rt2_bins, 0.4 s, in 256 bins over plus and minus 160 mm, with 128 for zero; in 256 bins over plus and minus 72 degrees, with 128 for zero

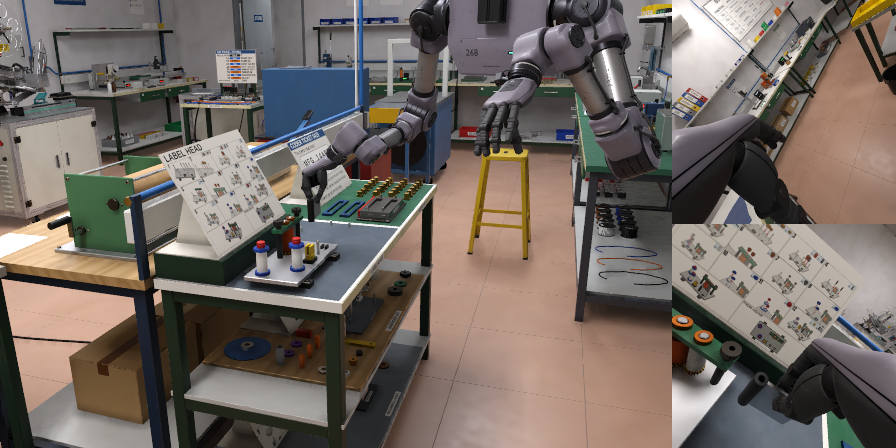R 279 -465 942, 2 -5 -100, 41 -91 6, 0, tips 15 38 125, 21 53 126, 5 54 125, -12 42 56, -28 40 51. L 438 231 1196, 13 16 -98, -99 11 -12, 96, tips 15 12 123, 26 -105 124, 5 -106 125, -16 -106 122, -40 -102 103. Base. Camera 1514 829 1424, -68 -67 -30, -69 72 -2

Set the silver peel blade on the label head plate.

0 164 186 133 128 128 128 255 128 128 128 128 128 128 128 128 128 128 128 128 128 128 128 128 128 128 128 128 128 0 128 128 128 128 128 128 128 128 128 128 128 128 128 128 128 128 128 128
